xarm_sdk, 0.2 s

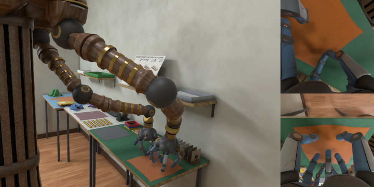R 586 -370 39, 2 21 -98, -64 75 15, 88, tips 0 -54 179, 54 0 179, 0 54 179, -54 0 179. L 596 -215 29, 0 -2 -100, -100 10 0, 0, tips 0 6 179, 140 0 163, 0 -9 179, -140 0 162. Base. Camera -209 -1042 627, 65 74 -17, 76 -65 5
right.set_servo_cartesian([585.6, -370.1, 38.7, 171.6, 8.5, -140.9])
right.set_gripper_position(383)
right.move_thumb(0.0, -54.0, 178.7)
right.move_index(54.0, -0.3, 178.8)
right.move_middle(0.3, 53.6, 178.6)
right.move_ring(-53.7, 0.2, 179.0)
left.set_servo_cartesian([596.1, -215.2, 28.7, 179.8, -1.0, -95.5])
left.set_gripper_position(0)
left.move_thumb(0.0, 6.4, 179.3)
left.move_index(140.3, -0.2, 162.6)
left.move_middle(0.1, -9.4, 179.4)
left.move_ring(-140.4, 0.0, 162.3)
base.move(0.0, 0.0, 0.0)

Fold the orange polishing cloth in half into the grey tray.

right.set_servo_cartesian([585.8, -369.5, 38.6, 171.6, 8.5, -140.9])
right.set_gripper_position(449)
right.move_thumb(0.0, -63.6, 178.7)
right.move_index(63.5, -0.3, 178.8)
right.move_middle(0.3, 63.2, 178.6)
right.move_ring(-63.3, 0.2, 179.0)
left.set_servo_cartesian([596.9, -215.2, 29.6, 179.8, -1.0, -95.5])
left.set_gripper_position(28)
left.move_thumb(0.0, 18.4, 179.3)
left.move_index(142.4, -0.2, 161.1)
left.move_middle(0.1, -19.4, 178.9)
left.move_ring(-141.5, 0.0, 161.2)
base.move(0.1, 0.1, 0.0)
